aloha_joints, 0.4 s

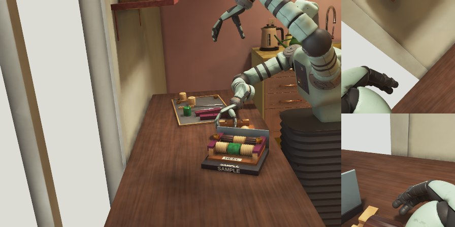R joints 74 19 -67 101 43 -73 137, 478 177 56, 1 70 -71, 100 -1 0, 51, tips 13 7 104, 20 71 105, 5 71 105. L joints 131 86 -70 85 142 -125 74, 472 339 463, 0 0 -100, -100 0 0, 81, tips 13 10 103, 18 -89 104, 3 -90 105. Torso joints 209. Base. Camera 598 1672 625, 8 -95 -31, -100 -5 -8
[2.290, 1.510, -1.215, 1.480, 2.473, -2.187, 1.289, 1.00, 0.013, 0.010, 0.103, 0.018, -0.089, 0.104, 0.003, -0.090, 0.105, 1.296, 0.335, -1.175, 1.759, 0.743, -1.279, 2.384, 0.64, 0.013, 0.007, 0.104, 0.020, 0.071, 0.105, 0.005, 0.071, 0.105, 0.209, 0.000, 0.000, 0.000]

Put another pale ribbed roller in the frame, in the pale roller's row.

[2.292, 1.509, -1.215, 1.478, 2.474, -2.189, 1.289, 1.00, 0.013, 0.010, 0.103, 0.018, -0.089, 0.104, 0.003, -0.090, 0.105, 1.445, 0.569, -1.191, 1.851, 1.129, -1.473, 2.217, 0.68, 0.013, 0.005, 0.104, 0.020, 0.073, 0.105, 0.005, 0.073, 0.105, 0.208, 0.000, 0.000, 0.000]
